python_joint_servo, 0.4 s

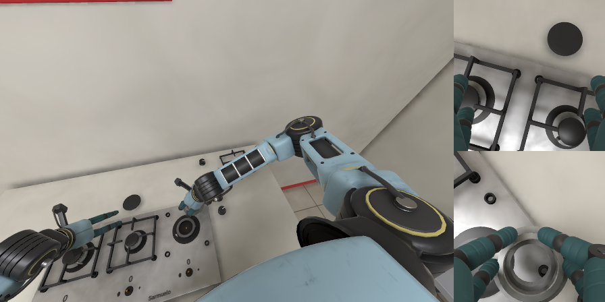R joints 73 38 -108 118 -142 55 -31, 422 -34 89, 38 30 -87, 62 -78 1, 18, tips 19 -18 129, 19 15 128, -19 41 131, -19 -39 131. L joints 16 66 -36 127 -143 70 -38, 460 271 134, 50 0 -87, 0 -100 0, 112, tips 19 66 131, 19 -66 131, -19 -66 131, -19 66 131. Torso joints 831. Base. Camera 123 -38 670, 59 -33 -74, -48 -87 0
right.servo_j([1.280, 0.668, -1.878, 2.066, -2.483, 0.967, -0.533])
right.gripper.move(0.018)
right.move_thumb(0.019, -0.018, 0.129)
right.move_index(0.019, 0.015, 0.128)
right.move_middle(-0.019, 0.041, 0.131)
right.move_ring(-0.019, -0.039, 0.131)
left.servo_j([0.272, 1.153, -0.636, 2.219, -2.499, 1.220, -0.656])
left.gripper.move(0.112)
left.move_thumb(0.019, 0.066, 0.131)
left.move_index(0.019, -0.066, 0.131)
left.move_middle(-0.019, -0.066, 0.131)
left.move_ring(-0.019, 0.066, 0.131)
torso.move(0.831)
base.move(0.000, 0.000, 0.000)

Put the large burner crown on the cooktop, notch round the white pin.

right.servo_j([1.341, 0.545, -1.986, 2.028, -2.315, 0.751, -0.973])
right.move_thumb(0.019, -0.019, 0.129)
right.move_middle(-0.019, 0.026, 0.130)
right.move_ring(-0.019, -0.024, 0.130)
left.servo_j([0.271, 1.153, -0.637, 2.218, -2.500, 1.219, -0.656])
